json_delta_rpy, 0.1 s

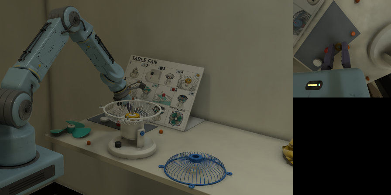R 678 -2 95, 38 -24 -89, -53 -85 0, 19. Camera -748 -1129 735, 77 56 -30, 60 -80 2

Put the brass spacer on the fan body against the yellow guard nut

{"arm": {"position": {"x": -4.3, "y": -0.3, "z": 11.1}, "grip": 0.00}}
